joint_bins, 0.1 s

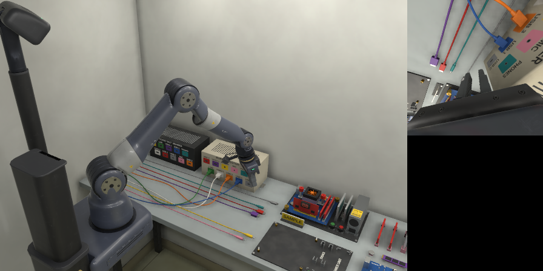R joints 30 55 72 -5 38 17, 565 -300 884, 19 -17 -97, 68 74 0, 19. Torso joints 543. Base. Camera -652 -841 1825, 74 47 -48, 54 -84 -1

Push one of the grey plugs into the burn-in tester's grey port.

130 130 124 124 131 143 43 128 128 128 128
